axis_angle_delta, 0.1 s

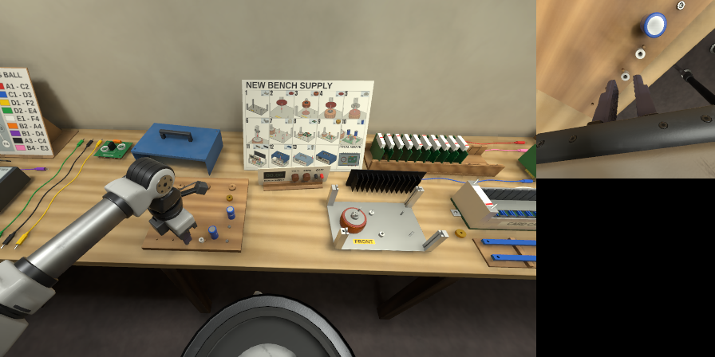R 545 221 58, 0 0 -100, -62 -79 0, 23. Base. Head 0 48. Camera 249 0 609, 67 0 -74, 0 -100 0

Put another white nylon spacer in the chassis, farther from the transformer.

position: 0.0 0.0 -0.9
base: 0.0 0.0 0.0
